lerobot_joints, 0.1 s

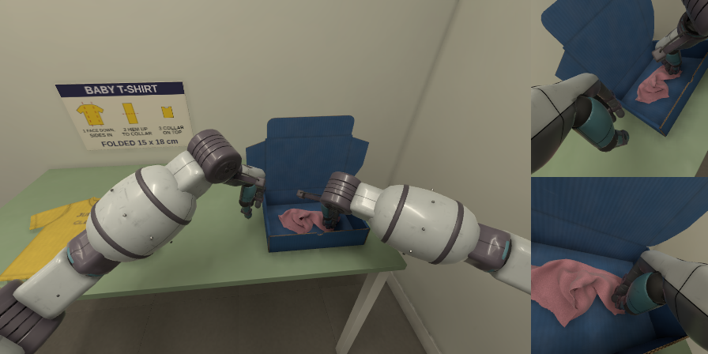R joints 83 50 -65 107 31 -86 82, 763 -267 805, 0 1 -100, 87 -49 0, 0, tips 18 55 153, 30 62 155, 5 63 155. L joints 81 27 -50 111 41 -88 32, 727 -12 931, -1 1 -100, -89 46 1, 28, tips 21 -34 153, 30 -82 155, 6 -82 154. Torso joints 412. Base. Head -5 35. Camera 232 -8 1380, 82 -7 -57, -9 -100 0
{"right_j1.pos": 82.5, "right_j2.pos": 50.0, "right_j3.pos": -65.4, "right_j4.pos": 107.3, "right_j5.pos": 30.7, "right_j6.pos": -86.2, "right_j7.pos": 81.9, "right_grip.pos": 0, "right_thumb_x.pos": 18.0, "right_thumb_y.pos": 55.4, "right_thumb_z.pos": 152.6, "right_index_x.pos": 30.3, "right_index_y.pos": 62.2, "right_index_z.pos": 154.8, "right_middle_x.pos": 4.9, "right_middle_y.pos": 62.7, "right_middle_z.pos": 154.7, "left_j1.pos": 81.2, "left_j2.pos": 26.8, "left_j3.pos": -49.8, "left_j4.pos": 110.9, "left_j5.pos": 40.9, "left_j6.pos": -88.2, "left_j7.pos": 32.5, "left_grip.pos": 23, "left_thumb_x.pos": 21.3, "left_thumb_y.pos": -33.8, "left_thumb_z.pos": 153.3, "left_index_x.pos": 29.6, "left_index_y.pos": -81.9, "left_index_z.pos": 154.8, "left_middle_x.pos": 6.2, "left_middle_y.pos": -81.7, "left_middle_z.pos": 154.5, "t1.pos": 411.6, "forward.pos": 0.0, "left.pos": 0.0, "turn_left.pos": 0.0, "pan.pos": -5.0, "tilt.pos": 34.9}

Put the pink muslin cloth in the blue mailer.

{"right_j1.pos": 82.5, "right_j2.pos": 50.1, "right_j3.pos": -65.4, "right_j4.pos": 107.3, "right_j5.pos": 30.7, "right_j6.pos": -85.9, "right_j7.pos": 81.7, "right_grip.pos": 0, "right_thumb_x.pos": 24.5, "right_thumb_y.pos": 84.5, "right_thumb_z.pos": 139.4, "right_index_x.pos": 28.2, "right_index_y.pos": 40.7, "right_index_z.pos": 144.6, "right_middle_x.pos": 6.5, "right_middle_y.pos": 52.5, "right_middle_z.pos": 149.4, "left_j1.pos": 81.2, "left_j2.pos": 26.8, "left_j3.pos": -49.8, "left_j4.pos": 110.8, "left_j5.pos": 40.9, "left_j6.pos": -88.2, "left_j7.pos": 32.5, "left_grip.pos": 24, "left_thumb_x.pos": 21.2, "left_thumb_y.pos": -33.3, "left_thumb_z.pos": 153.5, "left_index_x.pos": 29.7, "left_index_y.pos": -82.2, "left_index_z.pos": 154.5, "left_middle_x.pos": 6.3, "left_middle_y.pos": -81.6, "left_middle_z.pos": 154.5, "t1.pos": 411.5, "forward.pos": 0.0, "left.pos": 0.0, "turn_left.pos": 0.0, "pan.pos": -5.1, "tilt.pos": 34.9}
